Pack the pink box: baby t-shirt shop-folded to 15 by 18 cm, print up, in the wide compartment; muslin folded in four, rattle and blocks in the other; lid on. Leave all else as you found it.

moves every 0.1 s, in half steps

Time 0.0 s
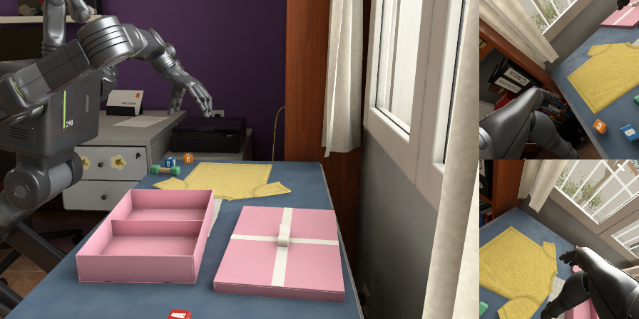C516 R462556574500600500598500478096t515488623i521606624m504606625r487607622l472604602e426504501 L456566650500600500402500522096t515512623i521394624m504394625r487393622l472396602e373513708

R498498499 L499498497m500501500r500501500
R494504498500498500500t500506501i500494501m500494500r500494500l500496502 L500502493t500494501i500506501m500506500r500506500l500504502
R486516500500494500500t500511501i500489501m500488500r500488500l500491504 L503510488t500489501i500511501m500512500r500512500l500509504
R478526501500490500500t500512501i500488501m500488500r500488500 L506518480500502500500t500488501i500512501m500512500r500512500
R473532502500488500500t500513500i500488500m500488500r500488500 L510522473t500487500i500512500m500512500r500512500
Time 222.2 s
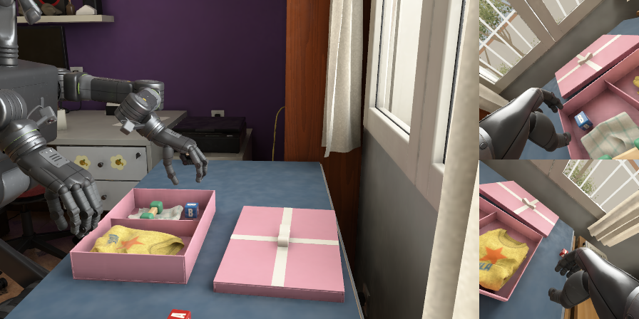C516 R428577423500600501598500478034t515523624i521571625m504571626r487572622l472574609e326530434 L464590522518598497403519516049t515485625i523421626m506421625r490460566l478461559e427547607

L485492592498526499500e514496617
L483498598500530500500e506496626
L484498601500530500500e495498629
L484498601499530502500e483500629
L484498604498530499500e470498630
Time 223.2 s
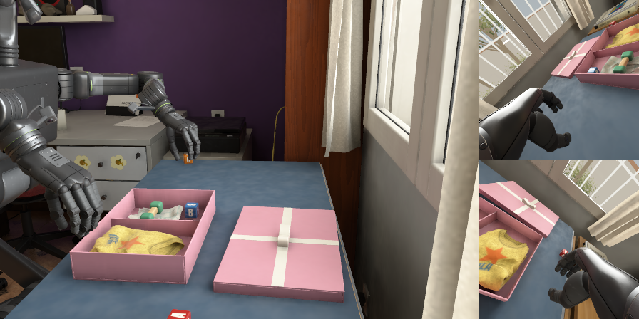C516 R428577423500600501598500478034t515523624i521571625m504571626r487572622l472574609e326530434 L457589573516598485425522562049t515485625i523421626m506421625r490460566l478461559e413545673

L487500603500530500500
L490498602498530499500
L490500602498530499500
L490500602498528499500
L491500601498530499500
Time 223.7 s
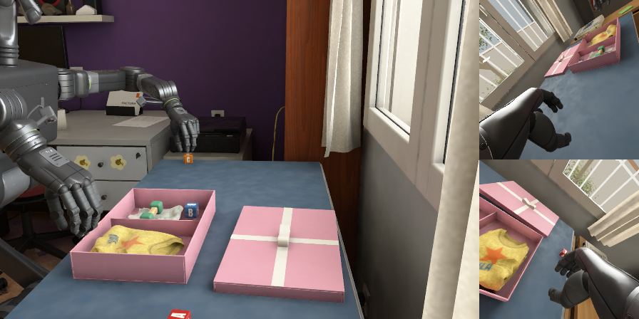C516 R428577423500600501598500478034t515523624i521571625m504571626r487572622l472574609e326530434 L454589599513597481444523579049t515485625i523421626m506421625r490460566l478461559e391542693

L492500599500530500500
L493502597500530500500
L493504595498530499500
L493510590498530499500
L494520581498528499500
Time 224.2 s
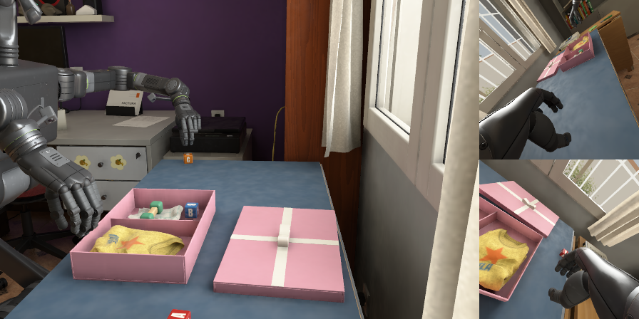C516 R428577423500600501598500478034t515523624i521571625m504571626r487572622l472574609e326530434 L453591625508597477466525591049t515485625i523421626m506421625r490460566l478461559e378542700

L497528569498524499500
L498530556499518497500
L498526544501514498500
L499518532500510500500
L499510521500508500500
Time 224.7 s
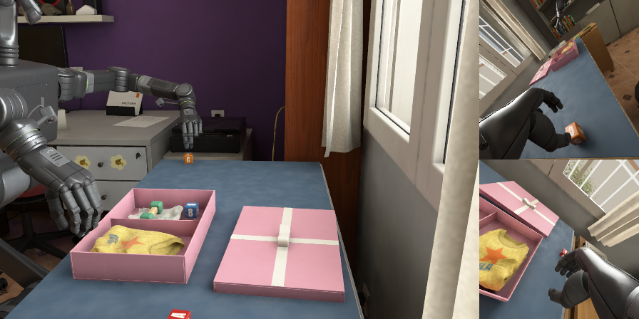C516 R428577423500600501598500478034t515523624i521571625m504571626r487572622l472574609e326530434 L452597638505597475481526595049t515485625i523421626m506421625r490460566l478461559e378543700

L498506511
hold
hold
hold
hold
L498508499
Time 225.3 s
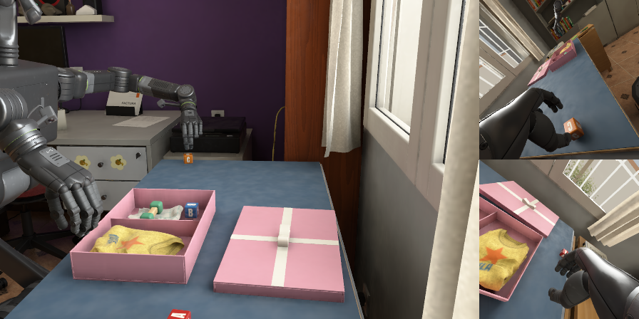C516 R428577423500600501598500478034t515523624i521571625m504571626r487572622l472574609e326530434 L452598640505597475483526595049t515485625i523421626m506421625r490460566l478461559e378543700

L498520499
L499530502
L499534502
L500532500
L500526500
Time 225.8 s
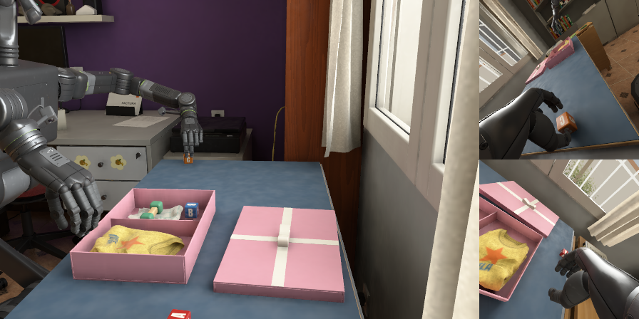C516 R428577423500600501598500478034t515523624i521571625m504571626r487572622l472574609e326530434 L452607639505597475483526595049t515485625i523421626m506421625r490460566l478461559e379545699

L497514501e506496499
hold
hold
hold
Lt500495500i500503500m500503500
L500498500t500493500i500505500m500505500
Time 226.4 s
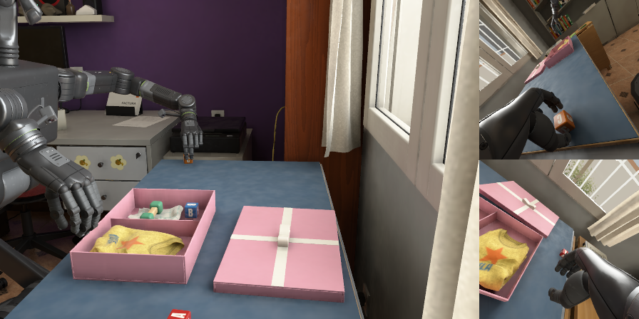C516 R428577423500600501598500478034t515523624i521571625m504571626r487572622l472574609e326531434 L452608640505597475483526595048t515484625i523422626m506421625r490460566l478461559e380544699

Li500505500m500505500
Lt500495500i500506500m500505500
Lt500496500i500506500m500505500
Lt500496500i500506500m500505500
Lt500495500i500506500m500505500
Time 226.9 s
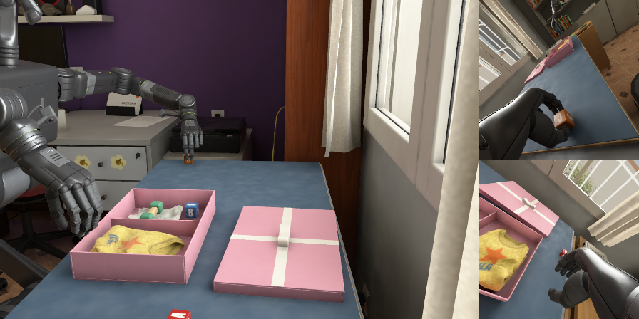C516 R428577423500600501598500478034t515523624i521571625m504571626r487572622l472574609e326531434 L452608639505597475483526595032t515477625i523430626m506429625r490460566l478461559e380544699

Lt500500499i500501500m500505500
Lt500495499i500503499m500502499
Lt501488497i499506498m500504498r500500498l501500498
Lt502481495i499508497m500506497r500500497
Lt502481495i499508498l501500497
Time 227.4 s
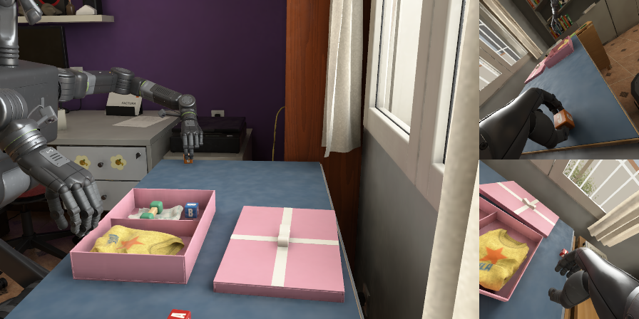C516 R428577423500600501598500478034t515523624i521571625m504571626r487572622l472574609e326531434 L452608639505597475483526595028t515475624i523432625m506432625r490460563l479461557e380544699

Lm500507498r500500497
Li499509498r500500497l500500498
Ll500500498
Lr500500497l500499498
hold
Lr500499497l500499498
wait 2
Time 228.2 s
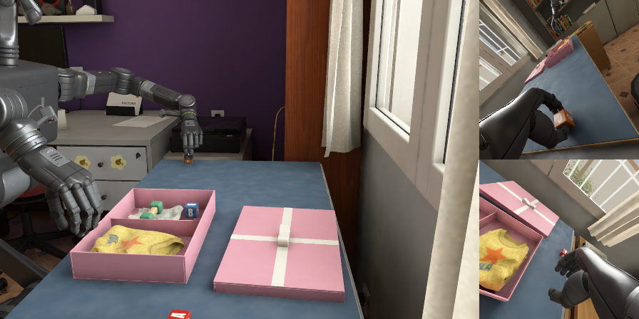C516 R428577423500600501598500478034t515523624i521571625m504571626r487572622l472574609e326531434 L452608639505597475483526595028t515475624i524432625m507432625r490459558l479459553e380544699

L497484501r500499499l500499498
L498468499
L498452496500498500500
L495446492500494500500r499499499
L495442482500482500500
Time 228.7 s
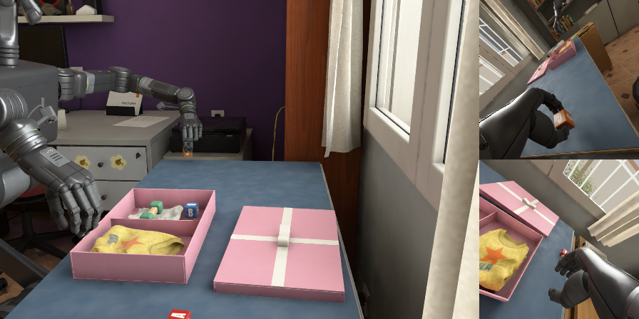C516 R428577423500600501598500478034t515523624i521571625m504571626r487572622l472574609e326531434 L452600639505597475481526595028t515475624i524432625m507432625r490458556l478458551e378543700

L495444471500472500500
L494450456500466500500
L495456445500466500500
L493466439500468500500
L495474440498472499500
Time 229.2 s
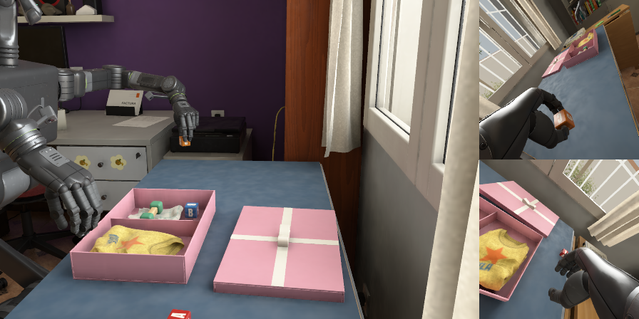C516 R428577423500600501598500478034t515523624i521571625m504571626r487572622l472574609e326531434 L451588627512597478455525586028t515475624i524432625m507432625r490458556l478458551e373541702

L496484446498478499500
L497490453497482501500
L496494465499488502500
L496496476500492500500
L497498489
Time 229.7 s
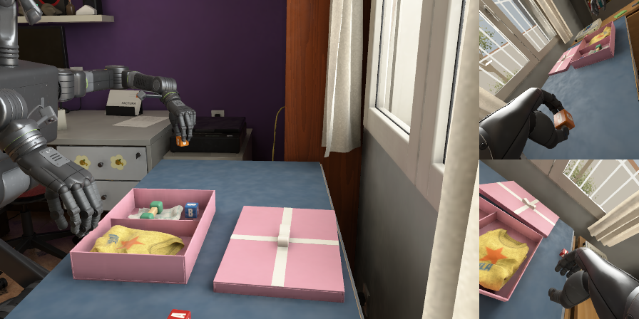C516 R428577423500600501598500478034t515523624i521571625m504571626r487572622l472574609e326531434 L451586616515597479444526579028t515475624i524432625m507432625r490458556l478458551e376541701

L498500496498498499500
hold
hold
L499498502 B501499500
B507495500
